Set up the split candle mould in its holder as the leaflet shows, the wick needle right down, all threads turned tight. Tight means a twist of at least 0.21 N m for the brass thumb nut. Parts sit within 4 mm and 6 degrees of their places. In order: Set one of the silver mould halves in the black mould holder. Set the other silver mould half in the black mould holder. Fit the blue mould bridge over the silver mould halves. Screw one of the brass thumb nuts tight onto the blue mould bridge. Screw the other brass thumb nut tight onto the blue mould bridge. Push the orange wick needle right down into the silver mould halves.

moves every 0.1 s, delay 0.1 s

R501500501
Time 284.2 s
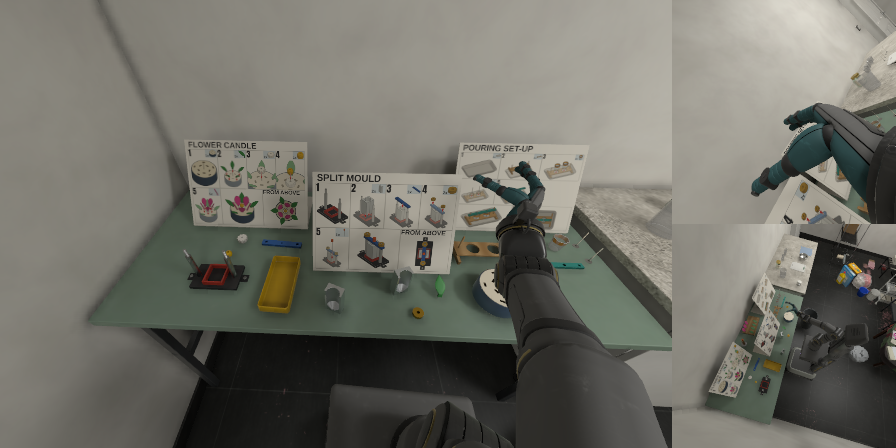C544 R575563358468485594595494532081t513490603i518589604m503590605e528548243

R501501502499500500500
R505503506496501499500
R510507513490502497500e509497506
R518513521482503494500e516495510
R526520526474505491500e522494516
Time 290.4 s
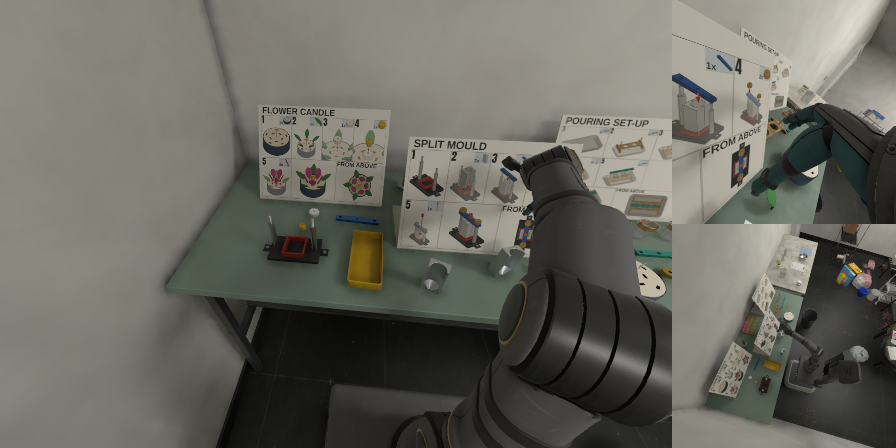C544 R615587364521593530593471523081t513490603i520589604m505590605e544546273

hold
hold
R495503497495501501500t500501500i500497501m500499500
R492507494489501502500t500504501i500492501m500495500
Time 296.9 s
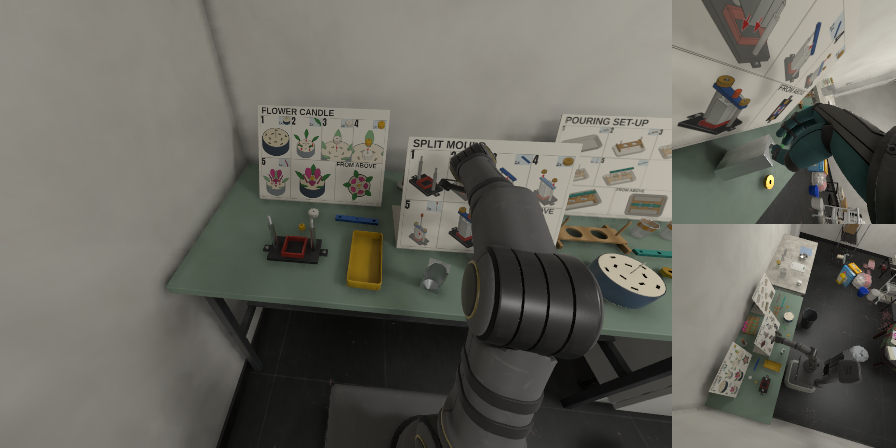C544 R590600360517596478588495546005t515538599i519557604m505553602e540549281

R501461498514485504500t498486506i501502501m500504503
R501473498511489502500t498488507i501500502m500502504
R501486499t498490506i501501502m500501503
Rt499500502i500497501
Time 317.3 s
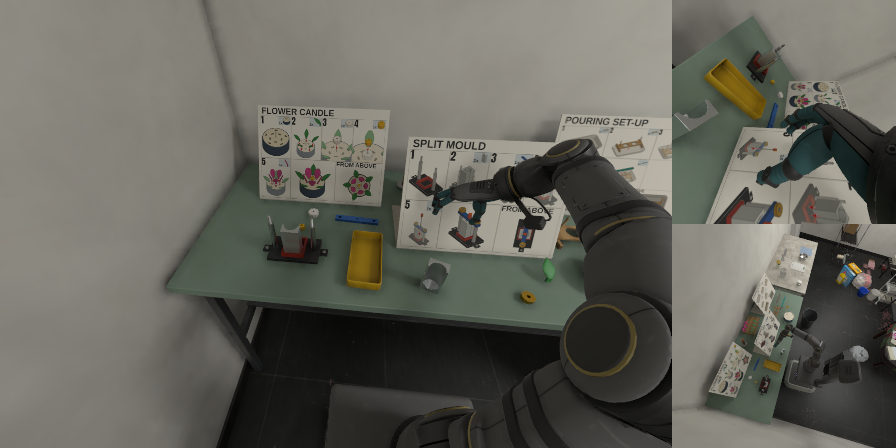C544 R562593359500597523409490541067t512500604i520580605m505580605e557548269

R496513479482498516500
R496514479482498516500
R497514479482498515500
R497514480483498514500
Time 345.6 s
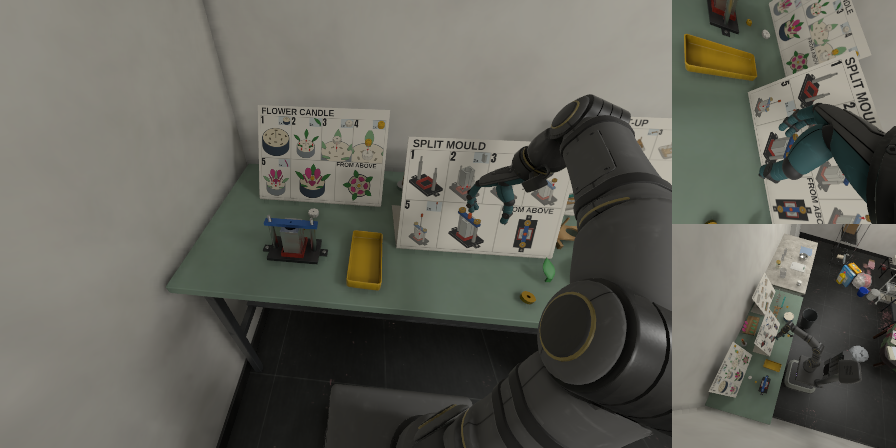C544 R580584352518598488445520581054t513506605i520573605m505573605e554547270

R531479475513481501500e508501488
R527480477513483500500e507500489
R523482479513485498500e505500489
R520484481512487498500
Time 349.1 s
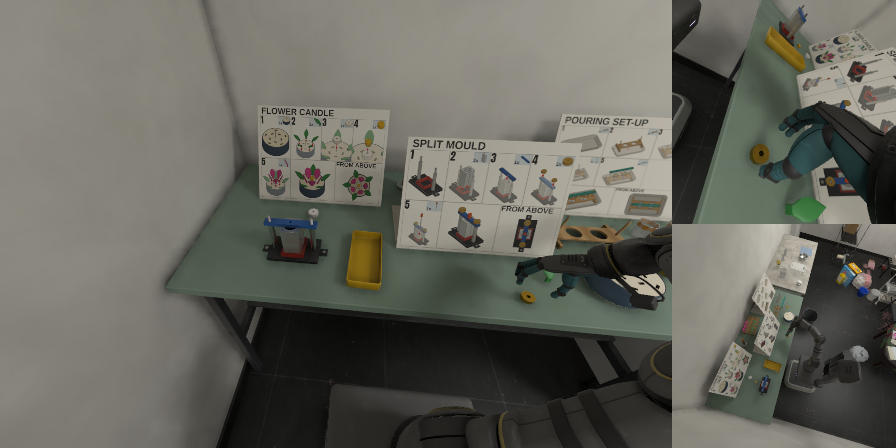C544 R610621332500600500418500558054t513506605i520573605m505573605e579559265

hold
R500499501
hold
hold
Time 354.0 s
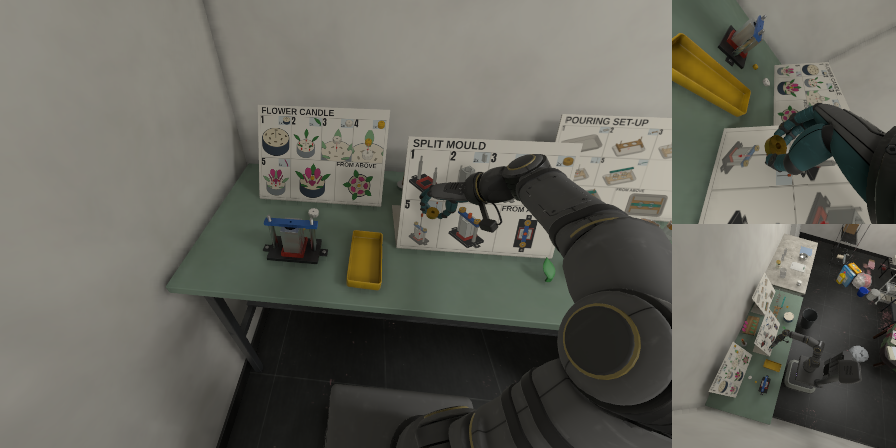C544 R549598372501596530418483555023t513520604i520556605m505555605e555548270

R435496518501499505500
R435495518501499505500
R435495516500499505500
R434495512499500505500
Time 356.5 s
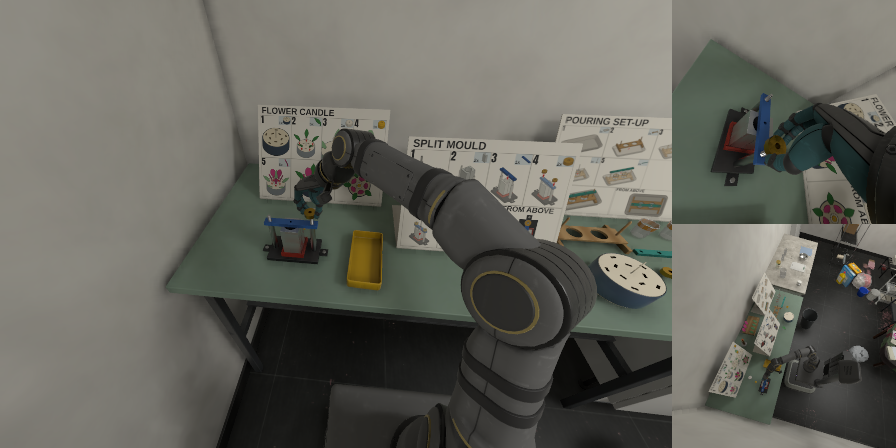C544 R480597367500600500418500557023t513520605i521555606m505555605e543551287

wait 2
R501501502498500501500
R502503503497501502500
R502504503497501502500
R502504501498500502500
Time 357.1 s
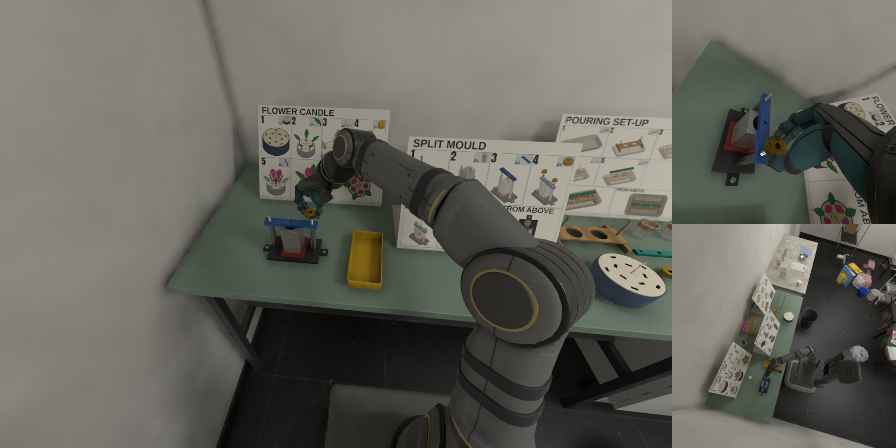C544 R481597367499600498418500558023t513520605i521555606m505555605e543551288

R501504500
R501505500t500511498i498494498m500497499
R501505500
R501506500
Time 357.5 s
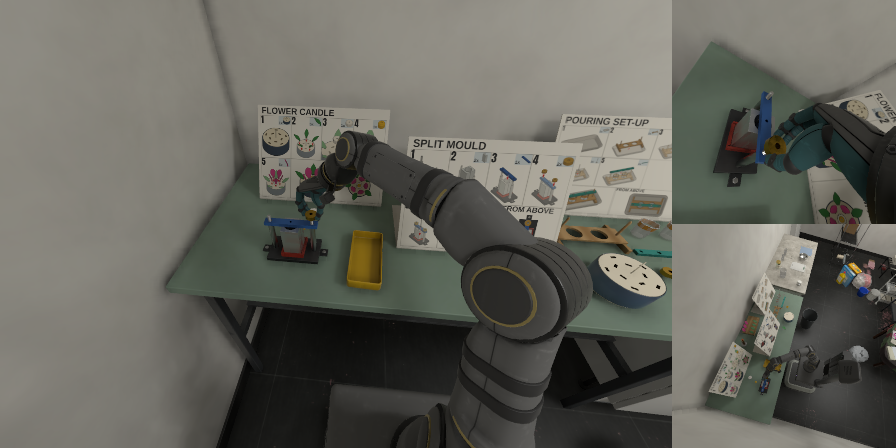C544 R481599368498600497418500558023t513519605i520556606m505555605e544552288

R501506500
R501506500
R501504501
R501503500
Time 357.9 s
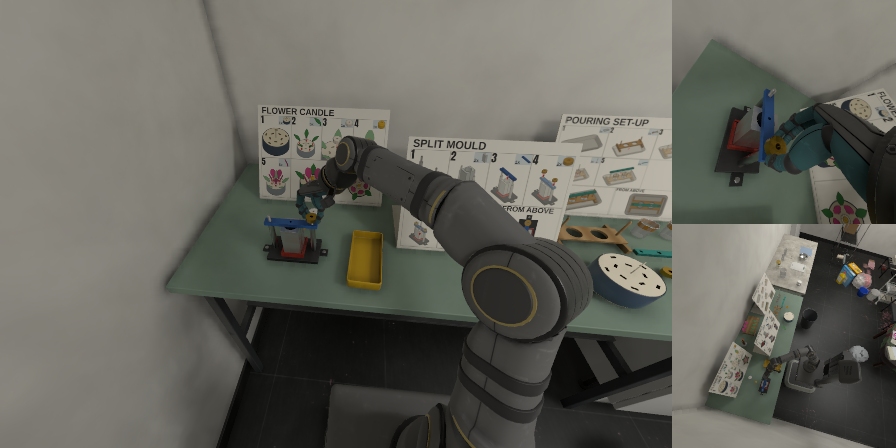C544 R481601368497600497418500558023t513520605i519556605m505555605e544552288

R501503500
R501503500
hold
Rt501512497i499492498m500495498
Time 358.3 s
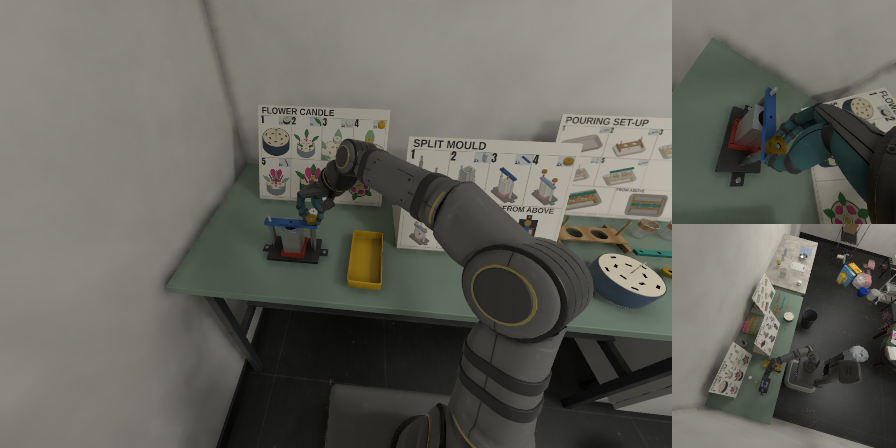C544 R481602368498600497418500558023t513520605i520556605m506556605e544552289

R501499500t501513497
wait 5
R500500500502500498500t501506499i500496499m500497499
R500500500503501497500t500501500i500499500m500499500
R499500500t500499500i500501500m500501500
R498500501502500499500t500499500i500502500m500502500
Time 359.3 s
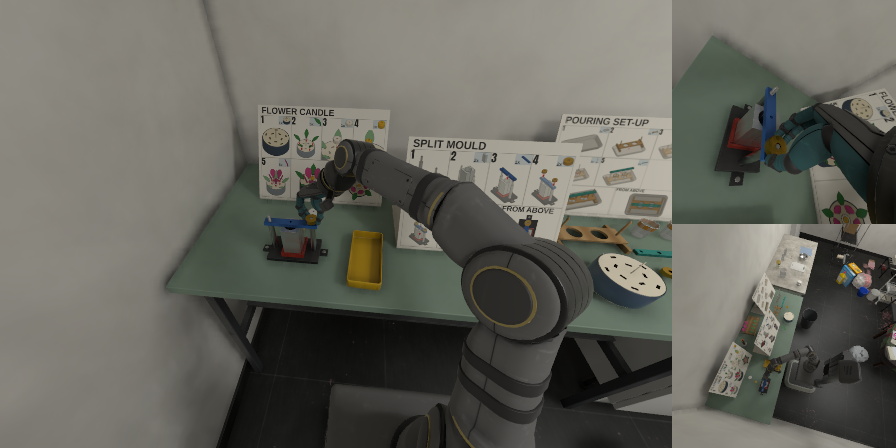C544 R481602368500600499419500558025t513519605i520556606m506556605e543551288

R497500502t500498500i500503500m500503500
R496500503t500498500i500503500m500503500
R496500504500500500500t500495499i500507500m500507500
R495500504
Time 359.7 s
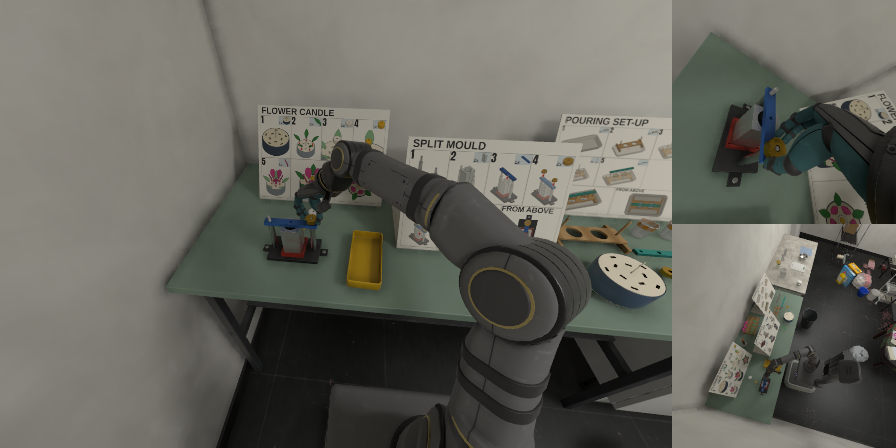C544 R479602368500600500418500558033t512514605i520560606m506559605e542552289

R493500500
R489500497t501502500
R487500497
R485500501t502507500
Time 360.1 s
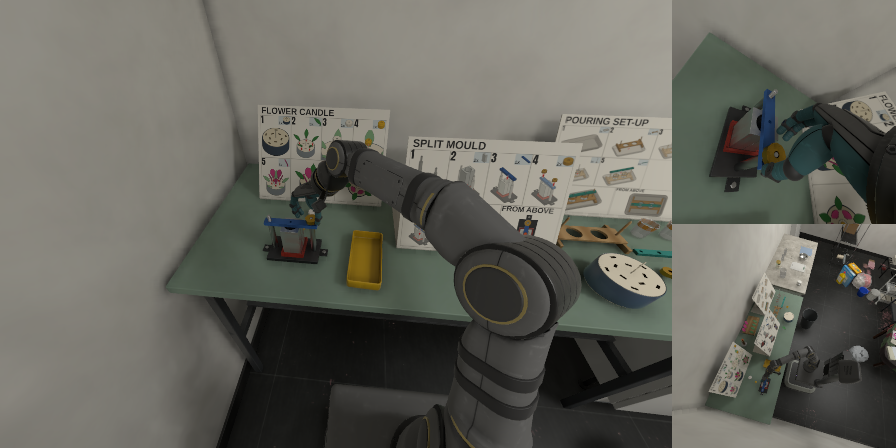C544 R477602368500600500418500558045t512507604i520565606m506564605e541552289

R486499507t501509500
R489500512t500512500
R495500516t498513499
R502500517t495513499
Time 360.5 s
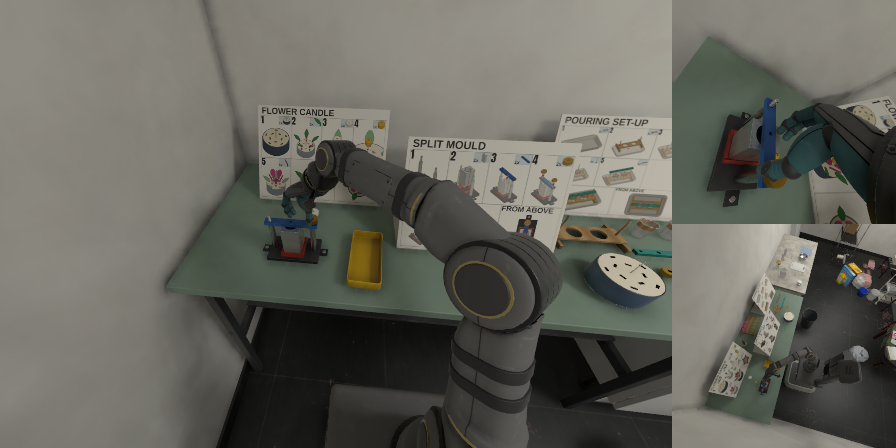C544 R472602370500600500418500558042t518510605i520565606m506564605e539554294

R509500516t492510499
R514500513t491504499
R516501507t491499500
R517501501t493495501
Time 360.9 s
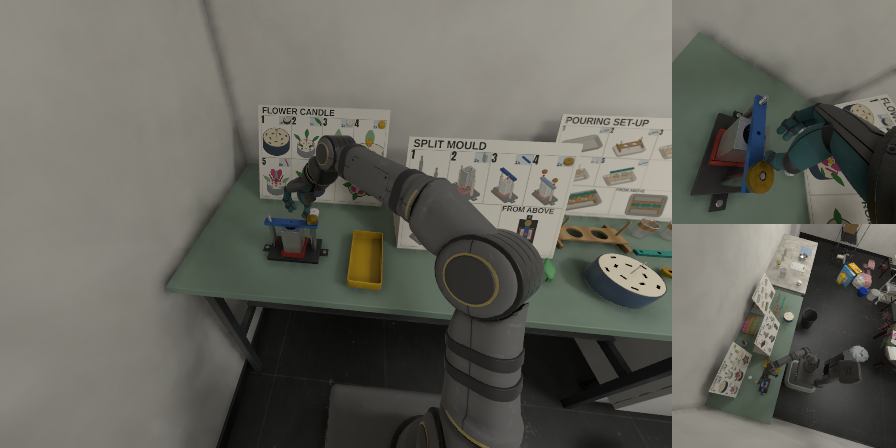C544 R474602374500600500419500558028t514524603i520565606m506564605e540556296

R515500494t495492501
R512500489t498491501
R506499486t501491501
R501499485t503490501
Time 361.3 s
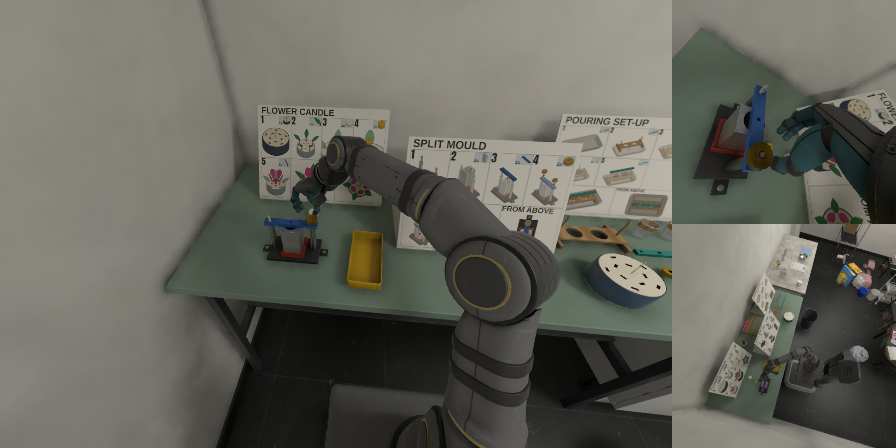C544 R479603372500600500418500558033t506519603i520565606m506564605e542554292

R494499486t505492501
R489500488t508495501
R486500494t509499501
R484500499t509503501
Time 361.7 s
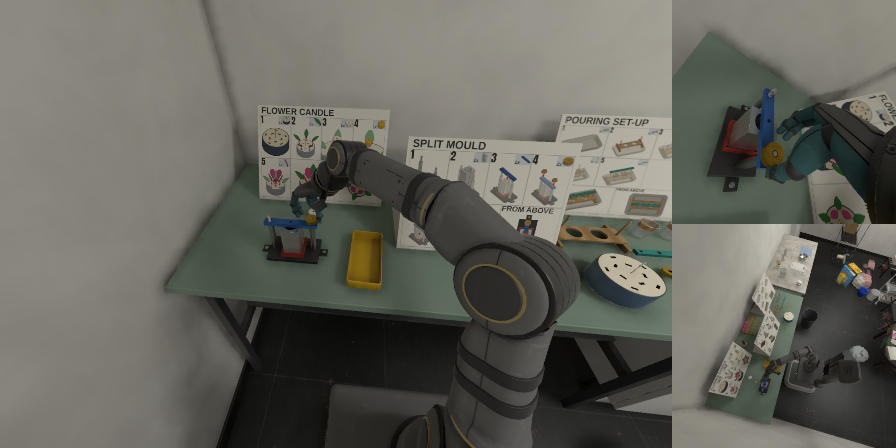C544 R477603368500600500418500558046t508506604i520565606m506564605e541552289

R486499506t508507500
R489499511t505510500
R494499515t501512500
R500500517t498512499
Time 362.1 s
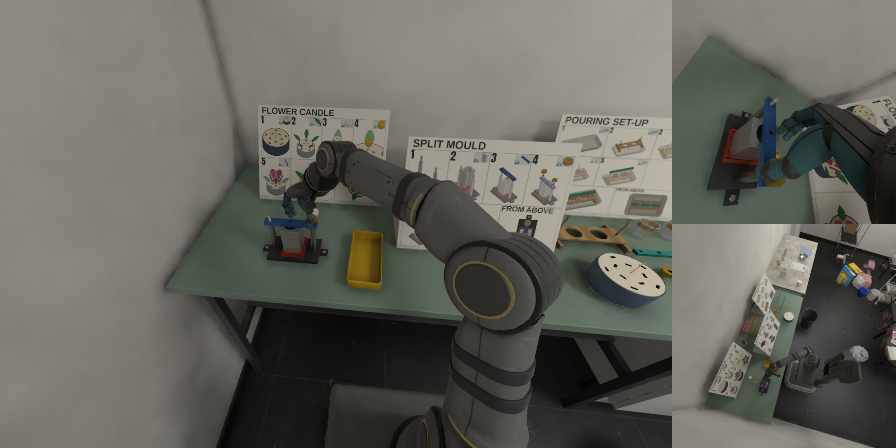C544 R472603370500600500418501558046t520506605i520565606m506564605e539554293

R507500516t496511499
R513501514t491508499
R517501508t489502500
R518501502t488497501
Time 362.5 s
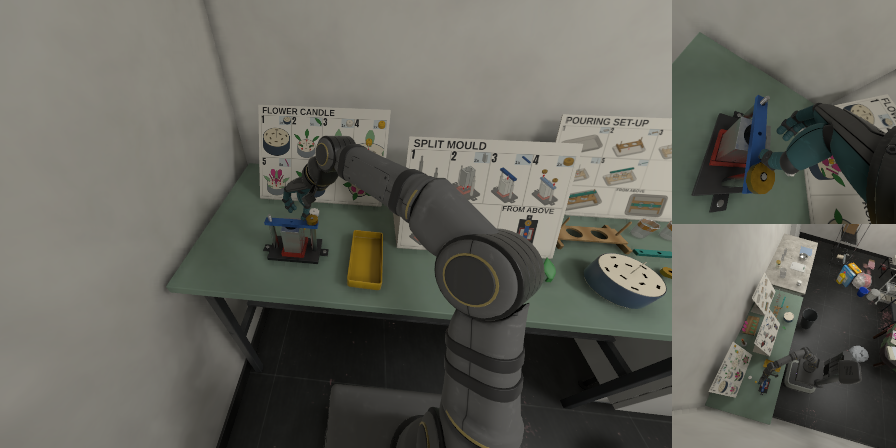C544 R474602374500600500419500558029t521523603i520565606m506564605e540556296

R517501495t490491501
R513501489t493487502
R507501486t497485502
R501500485t501486502
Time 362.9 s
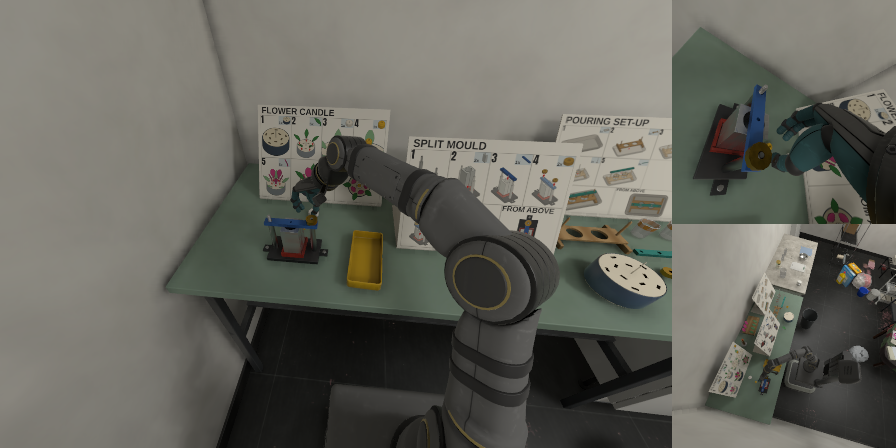C544 R479603372500600500418500558031t507521603i520565606m506564605e542554292

R494499486t504489501
R490499489t506494501
R487500494t507498500
R485500500t506503500
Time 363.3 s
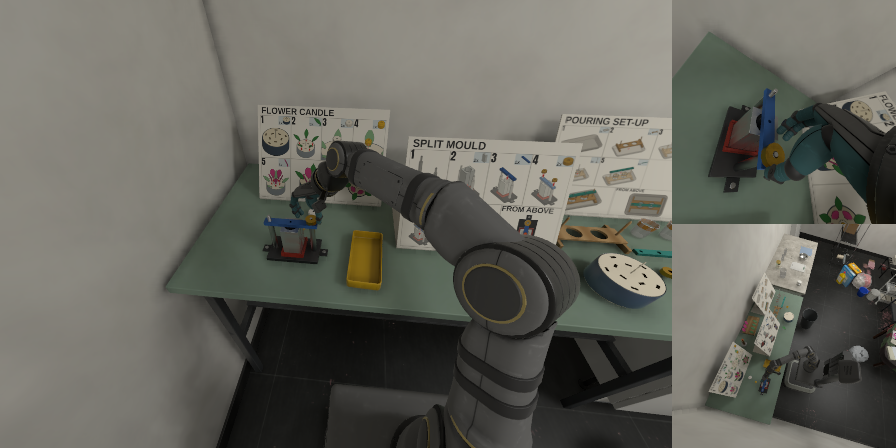C544 R477603368500600500418500558047t509505604i520565606m506564605e541552289

R487500507t505506500
R490500512t503509500
R495499515t500512500
R501500517t497514500
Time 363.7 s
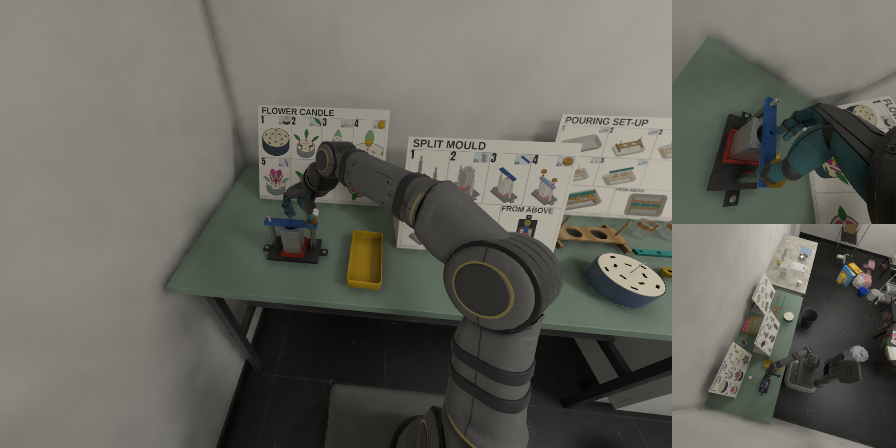C544 R472603370500600500418500558048t519504604i520565606m506564605e539554293

R508500516t495512500
R514501514t493510500
R518501509t491504500
R519501502t489498500
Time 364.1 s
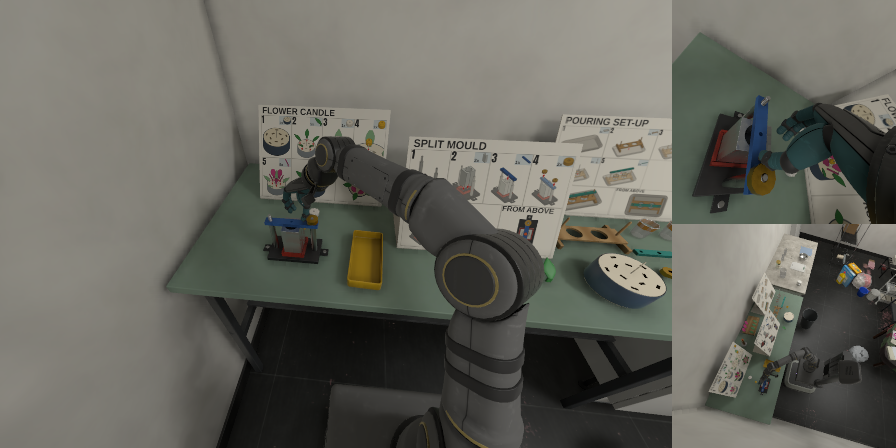C544 R474603374500600500419500558030t521522604i520565606m506564605e540556296

R517501495t488493500
R514501489t489488501
R508501486t494485502
R503500485t499485502
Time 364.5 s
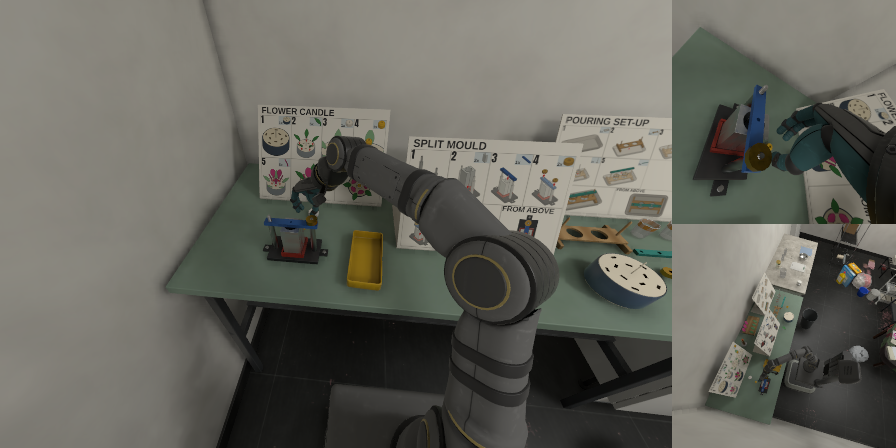C544 R478603372500600500419500558030t506522603i520565606m506564605e542554292

R499499489t503489501
Rt505493501
Rt507497500
R501500500t506500500
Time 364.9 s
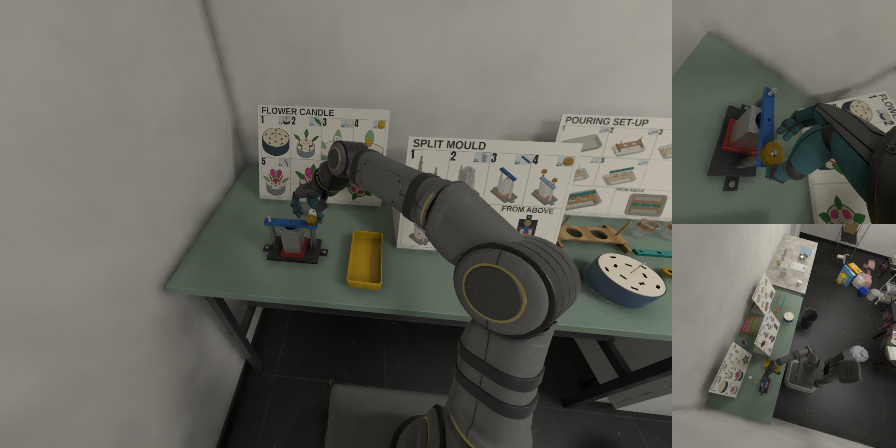C544 R478603369500600500418500558044t506508604i520565606m506564605e542552290

Rt504505500
R500500499t503506500
R494500493t502507500
R490500486t503507500
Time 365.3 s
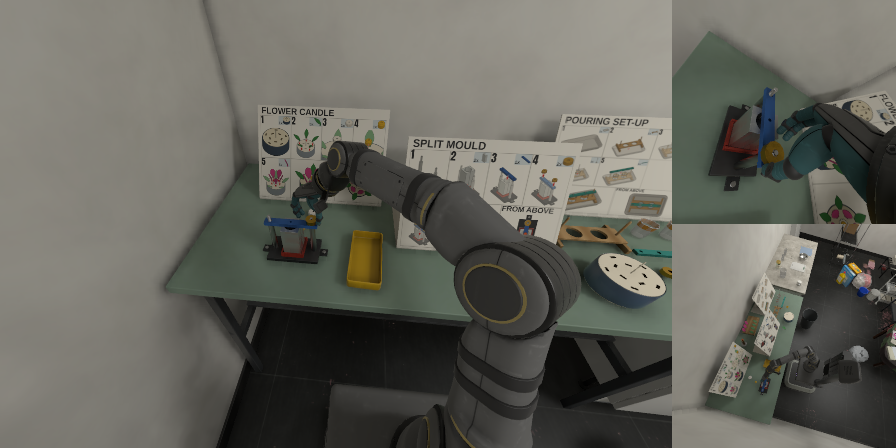C544 R478603369500600500418500558043t511509604i520565606m506564605e542552289

R499499479t503508500
R515499478t503508500
R525500491t500502500
R524500507t499499500
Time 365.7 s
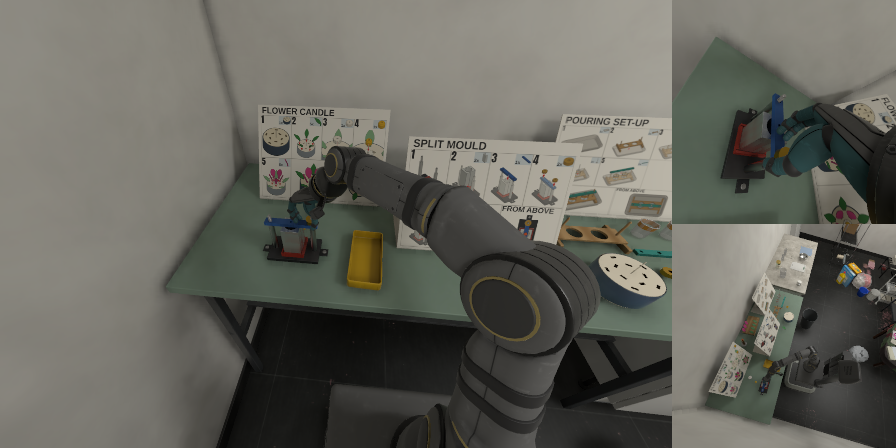C544 R480603362500600500418500558036t514516604i520565606m506564605e542549281

R521501520t499498500
R519500526m498494499
R505500527i499497500m498492499
R488500524i498492499
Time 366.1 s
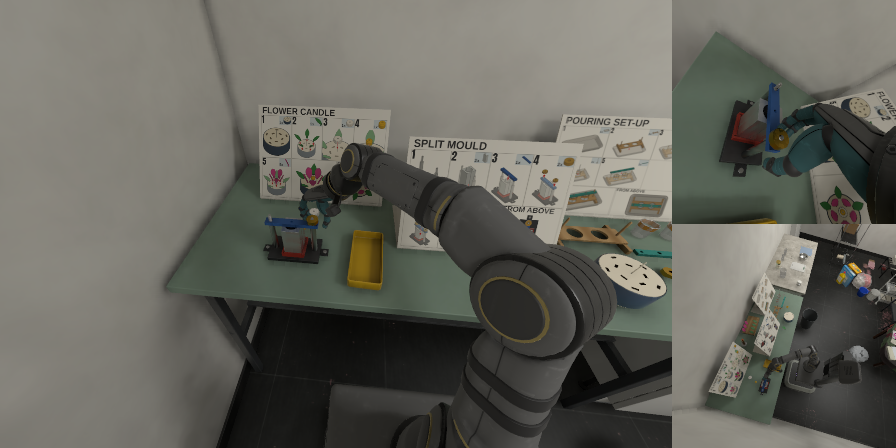C544 R485603368500600500418500558041t513515604i521571606m505566605e545551287

R477501510m500499500
R478501493i500499500m500501500
R481500481
R484499475
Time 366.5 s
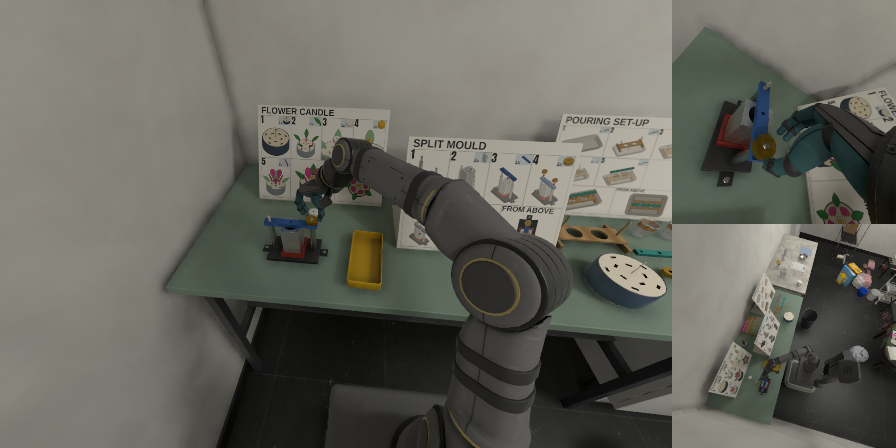C544 R479603371501600500418500558039t509512604i520564605m505564605e542553290

R497499473t506504500
R514499477t506507500
R525500492t502503500
R524500508t500501500e510501501
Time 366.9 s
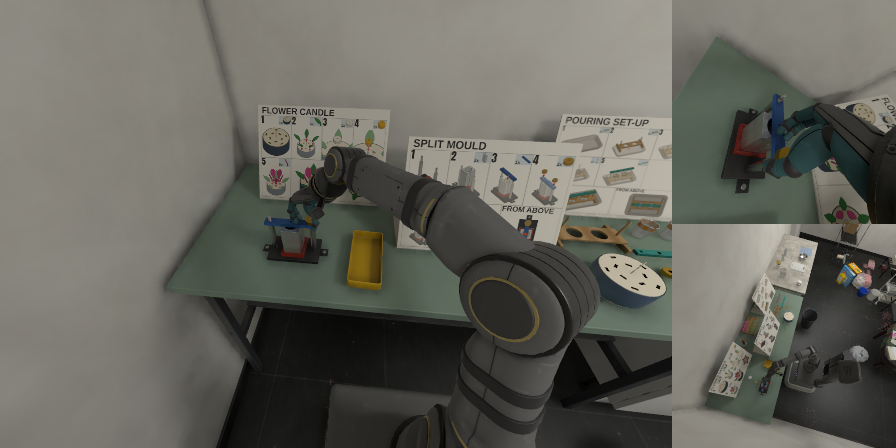C544 R479603362500600500418500558038t514514604i520564605m505565605e542549282

R521500520
R520500525m499494499
R505500526m500493499
R488500524i498493499
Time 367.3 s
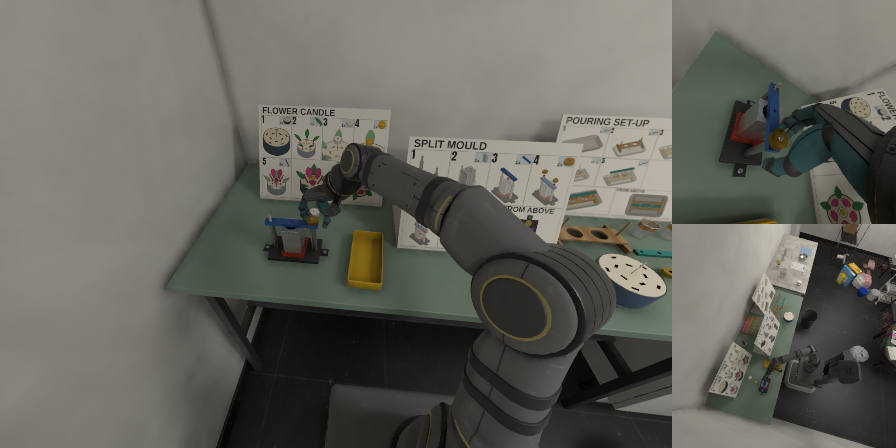C544 R485603368500600500418500558041t513515604i521570606m505565605e545552287

R477501509i499495499m501500500
R478500493i500499500m500501500
R481499480
R484499476
